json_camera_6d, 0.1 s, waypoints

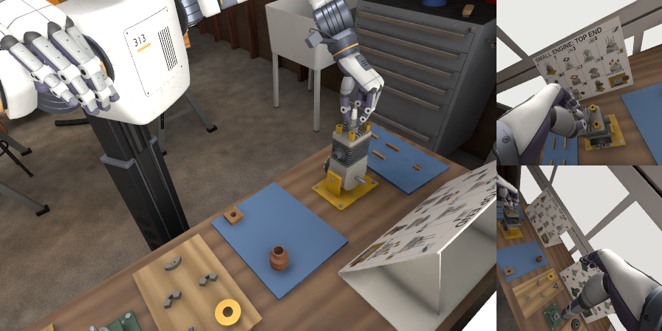R -221 -96 401, 11 74 67, 91 20 -37, 96, tips 15 -12 123, 21 106 124, 4 106 125, -13 107 122, -28 104 102. L 245 -111 740, -4 83 55, -74 -39 54, 5, tips 16 -33 124, 15 -62 125, 6 -44 68, -10 -40 60, -21 -40 54. Base. Camera 668, -10 -74 -67
{"right": {"position": [-0.221, -0.096, 0.401], "rotation": [0.408, -0.643, 0.649, 0.907, 0.203, -0.370], "gripper": 0.096, "thumb": [0.015, -0.012, 0.123], "index": [0.021, 0.106, 0.124], "middle": [0.004, 0.106, 0.125], "ring": [-0.013, 0.107, 0.122], "little": [-0.028, 0.104, 0.102]}, "left": {"position": [0.245, -0.111, 0.740], "rotation": [-0.667, 0.393, -0.633, -0.744, -0.393, 0.540], "gripper": 0.005, "thumb": [0.016, -0.033, 0.124], "index": [0.015, -0.062, 0.125], "middle": [0.006, -0.044, 0.068], "ring": [-0.010, -0.040, 0.060], "little": [-0.021, -0.040, 0.054]}, "base": [0.000, 0.000, 0.000]}

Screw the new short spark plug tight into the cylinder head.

{"right": {"position": [-0.220, -0.096, 0.402], "rotation": [0.408, -0.642, 0.649, 0.907, 0.203, -0.370], "gripper": 0.096, "thumb": [0.015, -0.012, 0.123], "index": [0.021, 0.106, 0.124], "middle": [0.004, 0.106, 0.125], "ring": [-0.013, 0.107, 0.122], "little": [-0.028, 0.104, 0.102]}, "left": {"position": [0.246, -0.111, 0.739], "rotation": [-0.922, 0.166, -0.350, -0.377, -0.593, 0.712], "gripper": 0.000, "thumb": [0.016, -0.044, 0.120], "index": [0.017, -0.050, 0.121], "middle": [0.006, -0.044, 0.066], "ring": [-0.010, -0.040, 0.058], "little": [-0.021, -0.040, 0.052]}, "base": [0.000, 0.000, 0.000]}
